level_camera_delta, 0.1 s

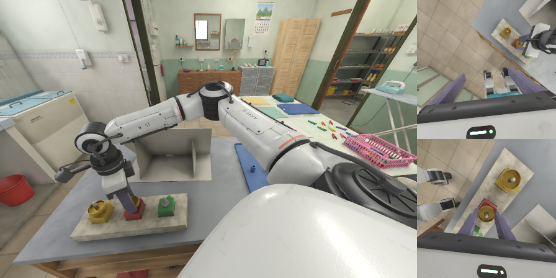R -260 437 264, -1 100 -1, -53 0 85, 47. L -348 146 45, 0 100 0, 62 0 78, 128. Base. Head -52 34. Camera 538, 0 56 83, 100 0 0

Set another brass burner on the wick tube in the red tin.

R501502501500555499492 L500500500 B500500500 E500500
